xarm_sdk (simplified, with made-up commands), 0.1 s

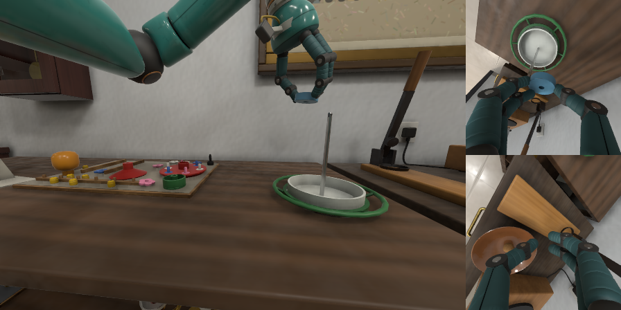R 694 -243 159, 25 31 -92, 37 85 39, 15, tips 0 -17 145, 12 16 147, -12 16 147. L 534 95 220, 29 -25 -93, 49 87 -8, 31, tips 0 24 145, 12 -27 147, -12 -21 146. Base. Head 31 10. Camera 173 48 148, 84 51 -17, 52 -85 0
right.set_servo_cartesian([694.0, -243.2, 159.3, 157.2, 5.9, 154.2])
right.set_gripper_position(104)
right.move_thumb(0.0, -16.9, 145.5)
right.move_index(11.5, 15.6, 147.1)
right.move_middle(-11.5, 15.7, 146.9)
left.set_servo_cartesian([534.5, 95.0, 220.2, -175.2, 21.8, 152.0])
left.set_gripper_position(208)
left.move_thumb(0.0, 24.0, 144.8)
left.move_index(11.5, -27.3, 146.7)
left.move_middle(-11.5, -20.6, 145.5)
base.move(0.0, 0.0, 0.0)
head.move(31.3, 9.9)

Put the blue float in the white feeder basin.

right.set_servo_cartesian([693.9, -243.1, 159.6, 157.2, 5.9, 154.2])
right.set_gripper_position(103)
right.move_thumb(0.0, -16.7, 145.5)
right.move_index(11.5, 15.7, 147.1)
right.move_middle(-11.5, 15.8, 146.9)
left.set_servo_cartesian([538.0, 65.2, 216.7, -175.0, 22.3, 146.1])
left.set_gripper_position(110)
left.move_thumb(0.0, 13.6, 141.8)
left.move_index(11.5, -12.5, 142.7)
left.move_middle(-11.5, -16.6, 144.5)
base.move(-0.3, 0.1, 0.0)
head.move(31.2, 9.9)
